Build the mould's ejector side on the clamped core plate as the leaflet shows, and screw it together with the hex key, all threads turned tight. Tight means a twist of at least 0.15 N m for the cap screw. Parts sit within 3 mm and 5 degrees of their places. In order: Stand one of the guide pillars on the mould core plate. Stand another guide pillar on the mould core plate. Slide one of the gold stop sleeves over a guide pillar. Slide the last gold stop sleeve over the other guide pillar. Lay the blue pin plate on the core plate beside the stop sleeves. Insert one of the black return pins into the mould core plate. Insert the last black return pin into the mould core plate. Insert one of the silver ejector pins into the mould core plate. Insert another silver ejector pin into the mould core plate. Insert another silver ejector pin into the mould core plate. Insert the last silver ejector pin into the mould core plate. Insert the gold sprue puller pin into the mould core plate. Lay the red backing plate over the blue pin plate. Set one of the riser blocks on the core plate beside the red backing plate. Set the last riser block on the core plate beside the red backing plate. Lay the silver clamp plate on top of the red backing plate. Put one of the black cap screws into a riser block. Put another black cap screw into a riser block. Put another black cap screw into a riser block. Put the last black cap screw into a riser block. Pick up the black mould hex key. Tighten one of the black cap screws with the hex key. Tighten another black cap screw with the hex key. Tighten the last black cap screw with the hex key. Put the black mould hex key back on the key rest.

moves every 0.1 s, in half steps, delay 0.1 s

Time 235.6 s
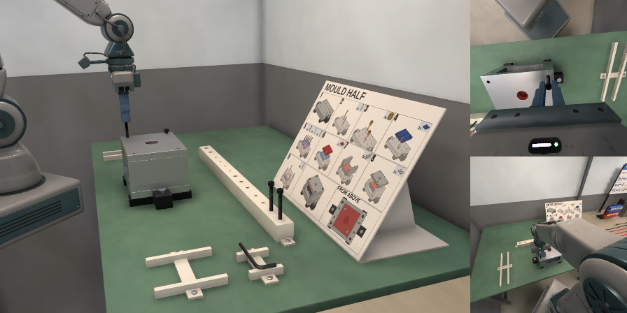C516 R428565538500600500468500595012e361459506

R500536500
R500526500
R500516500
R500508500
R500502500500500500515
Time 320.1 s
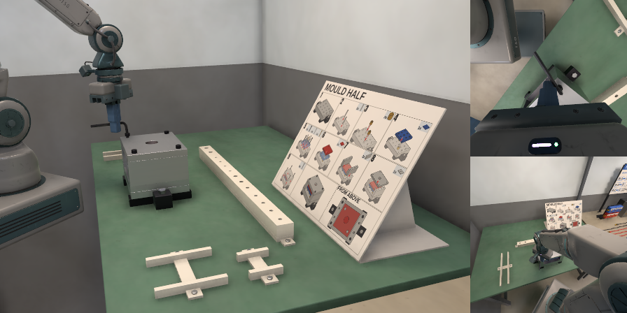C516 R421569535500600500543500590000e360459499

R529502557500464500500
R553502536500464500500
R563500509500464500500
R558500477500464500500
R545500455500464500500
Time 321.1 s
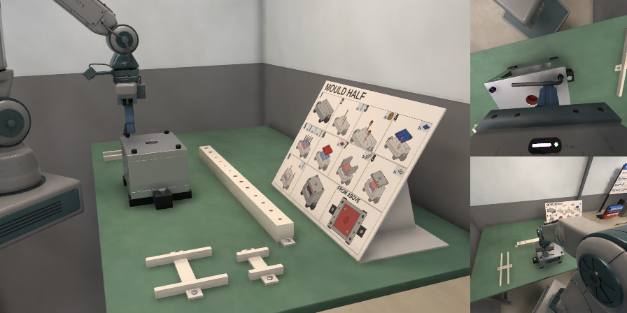C516 R430570532500600501477500597000e366459506

R443500519498466502500
R466500522498478500500
R486500511500492500500
R498500500
hold
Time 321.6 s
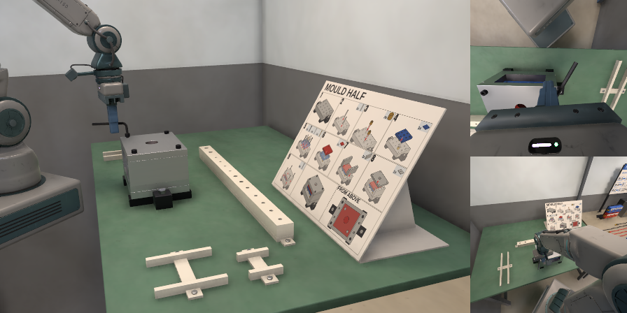C516 R420570534500600500458500591000e360459498

R501500504500498500500
R498500527500486500500
R499500553500472500500
R518500562500466500500
R537500549500464500500
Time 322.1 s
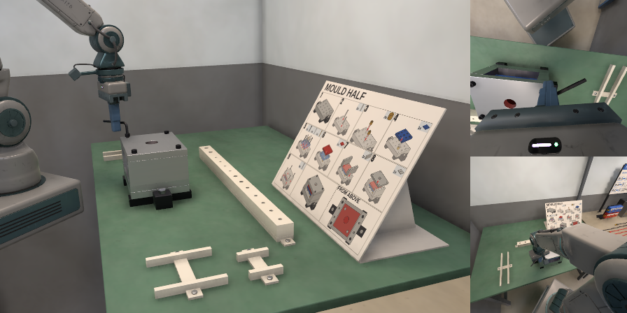C516 R421570541500600500446500584000e362459500

R556502523500464500500
R563502497500464500500
R554500468500464500500
R536500447500464500500
R509500439502464500500
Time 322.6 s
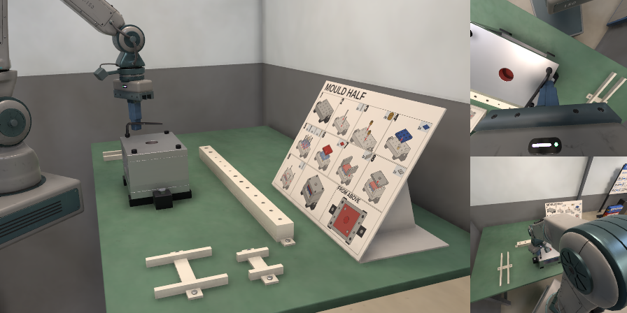C516 R434570541499600500422500563000e370460512

R481500441500464500500
R456500456500464498500
R440500478500462498500
R439500509500462500500
R447500536498464502500
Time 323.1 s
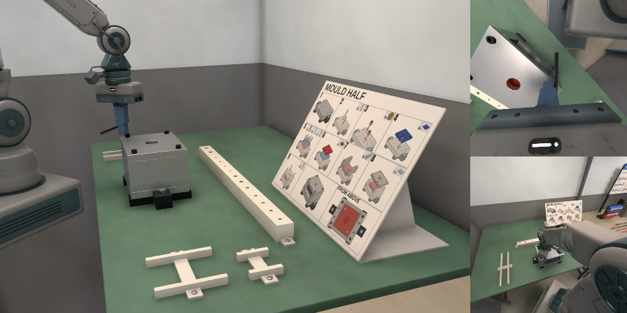C516 R426570531500600500406500534000e363459501

R471500555498464500500
R496500564500464500500
R527500556500464500500
R548502541500464502500
R562502513500464500500
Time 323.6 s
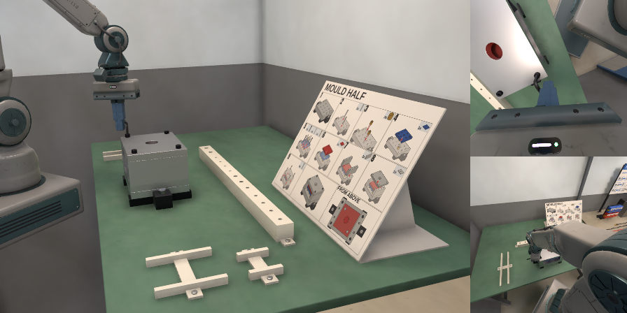C516 R424570544500600499400500502000e364459504

R563500486502464500500
R546500459502464500500
R526500441500464500500
R497500437500464498500
R470500445500464498500
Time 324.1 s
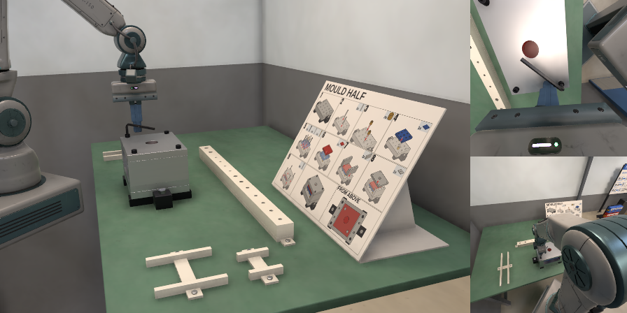C516 R435570539499600500404499473000e370460511

R446500467500464500500
R436500489500464500500
R441500521500464500500
R454500543498464500500
R476500548498470502500
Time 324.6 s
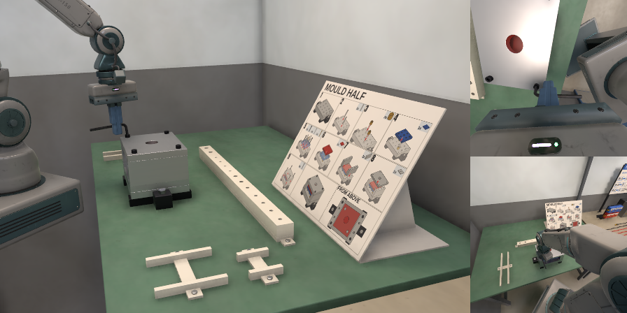C516 R422570534500600500419501441000e361459498

R492498541500478502500
R498486521502488500500
R499472504
R503462497500500500500
R514464497
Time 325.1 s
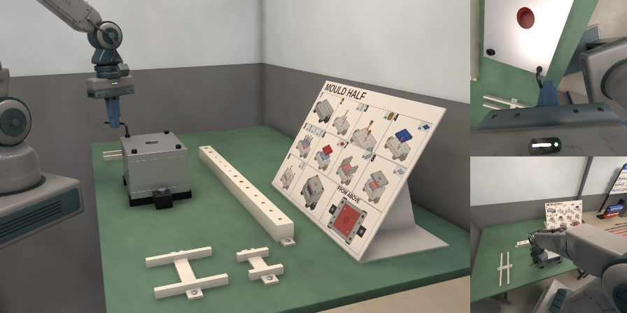C516 R419567540500600500428500431000e361459498

R526474498
R532484497500500500528
R526496498
R516504500
hold
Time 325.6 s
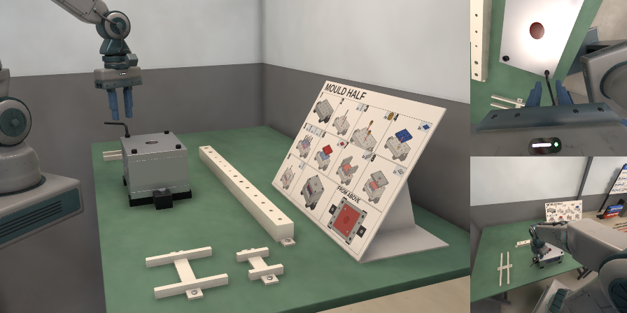C516 R425562540500600500428500431028e361459498

R502502500
R500502500
hold
hold
hold
hold
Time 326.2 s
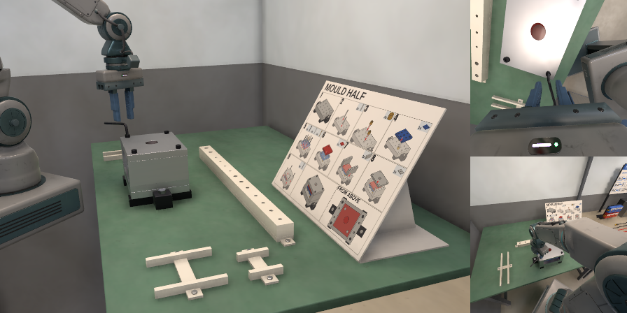C516 R426563540500600500428500431028e362459500

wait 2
R500514500500486500500
R500530498500474500500
R500538498500478500500
R500534498500488500500
R500520500
